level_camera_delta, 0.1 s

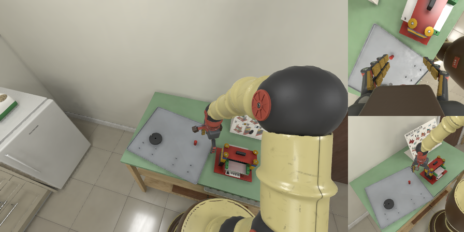R 192 779 430, 9 99 6, 18 4 -98, 104. Base. Camera 974, 0 79 62, 100 0 0

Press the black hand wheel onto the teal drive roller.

R477501510500480499500 B500500500
